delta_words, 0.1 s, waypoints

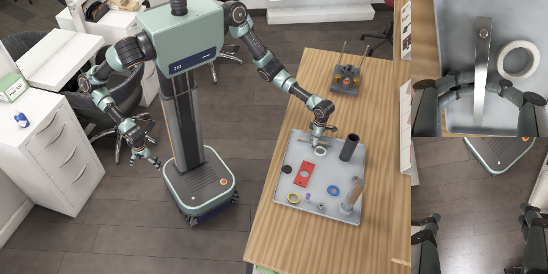R -382 1312 931, 0 100 0, 98 0 -17, 126, tips 0 -75 146, 12 74 147, -12 74 147. L 461 1282 1009, 0 100 0, -31 0 -95, 10, tips 0 15 128, 12 -13 130, -12 -13 130. Base. Camera 2129, -5 77 64, 100 6 0

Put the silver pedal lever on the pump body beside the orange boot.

R right 1t500500500i500500500m500500500 L right 6 up 38 away 13 cw 8 close 10t500487492i500512493m500512494 B500501500
